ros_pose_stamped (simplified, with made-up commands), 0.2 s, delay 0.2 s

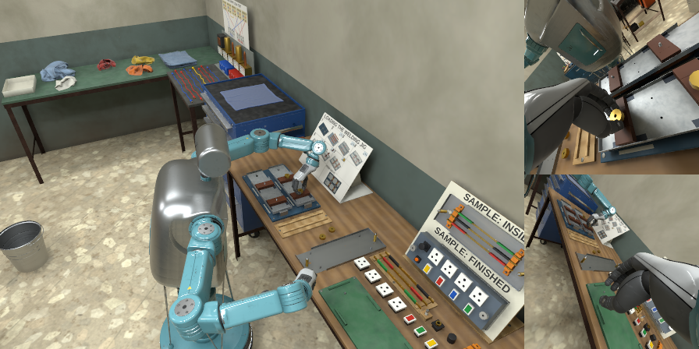R 392 -437 191, 15 21 -97, 55 79 26, 22, tips 15 29 124, 22 65 125, 4 65 125. L 536 239 63, 1 -2 -100, 85 53 0, 17, tips 15 -30 124, 24 -64 125, 6 -62 125. Base. Camera 173 -1203 1198, 10 81 -57, 99 -15 -4
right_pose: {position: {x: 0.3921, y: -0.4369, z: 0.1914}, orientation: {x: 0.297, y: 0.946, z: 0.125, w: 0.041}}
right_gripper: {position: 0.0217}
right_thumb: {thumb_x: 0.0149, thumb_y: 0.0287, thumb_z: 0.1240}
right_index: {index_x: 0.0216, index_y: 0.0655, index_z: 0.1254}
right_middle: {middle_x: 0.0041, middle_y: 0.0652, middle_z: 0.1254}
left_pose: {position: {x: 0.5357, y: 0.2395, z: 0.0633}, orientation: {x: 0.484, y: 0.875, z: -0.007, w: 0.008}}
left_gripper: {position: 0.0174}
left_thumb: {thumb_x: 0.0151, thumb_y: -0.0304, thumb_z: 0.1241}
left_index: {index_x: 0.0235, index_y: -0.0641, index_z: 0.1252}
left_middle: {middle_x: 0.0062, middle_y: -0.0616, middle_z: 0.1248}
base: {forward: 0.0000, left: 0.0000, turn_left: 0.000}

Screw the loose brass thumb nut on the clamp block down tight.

right_pose: {position: {x: 0.3914, y: -0.4367, z: 0.1917}, orientation: {x: 0.296, y: 0.946, z: 0.125, w: 0.041}}
right_gripper: {position: 0.0221}
right_thumb: {thumb_x: 0.0147, thumb_y: 0.0287, thumb_z: 0.1240}
right_index: {index_x: 0.0215, index_y: 0.0655, index_z: 0.1254}
right_middle: {middle_x: 0.0040, middle_y: 0.0654, middle_z: 0.1254}
left_pose: {position: {x: 0.5343, y: 0.2403, z: 0.0632}, orientation: {x: 0.783, y: 0.622, z: -0.001, w: 0.000}}
left_gripper: {position: 0.0029}
left_thumb: {thumb_x: 0.0190, thumb_y: -0.0620, thumb_z: 0.1102}
left_index: {index_x: 0.0211, index_y: -0.0474, index_z: 0.1193}
left_middle: {middle_x: 0.0055, middle_y: -0.0482, middle_z: 0.1185}
